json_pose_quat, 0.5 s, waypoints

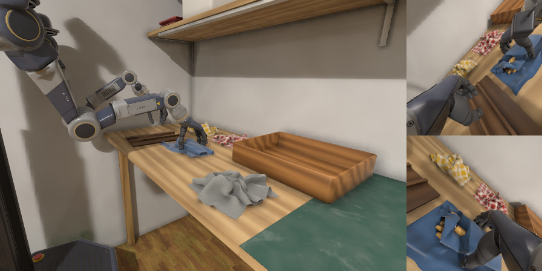R 592 -65 777, -2 0 -100, 98 21 -2, 86, tips 15 -4 124, 21 97 125, 4 98 125, -13 98 122, -28 98 106. L 506 145 853, 0 0 -100, -99 11 0, 30, tips 15 -24 124, 21 -70 126, 4 -69 125, -12 -69 121, -27 -71 110. Base. Camera 226 -893 1070, 44 86 -27, 89 -46 1
{"right": {"position": [0.592, -0.065, 0.777], "rotation": [0.008, -0.627, -0.779, 0.007], "gripper": 0.086, "thumb": [0.015, -0.004, 0.124], "index": [0.021, 0.097, 0.125], "middle": [0.004, 0.098, 0.125], "ring": [-0.013, 0.098, 0.122], "little": [-0.028, 0.098, 0.106]}, "left": {"position": [0.506, 0.145, 0.853], "rotation": [0.002, 0.667, -0.745, 0.001], "gripper": 0.030, "thumb": [0.015, -0.024, 0.124], "index": [0.021, -0.070, 0.126], "middle": [0.004, -0.069, 0.125], "ring": [-0.012, -0.069, 0.121], "little": [-0.027, -0.071, 0.110]}, "base": [0.000, 0.000, 0.000]}

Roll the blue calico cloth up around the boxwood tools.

{"right": {"position": [0.593, -0.066, 0.776], "rotation": [0.005, -0.627, -0.779, 0.005], "gripper": 0.063, "thumb": [0.015, 0.009, 0.124], "index": [0.021, 0.084, 0.125], "middle": [0.004, 0.086, 0.125], "ring": [-0.013, 0.087, 0.122], "little": [-0.028, 0.091, 0.109]}, "left": {"ring": [-0.012, -0.070, 0.121]}}
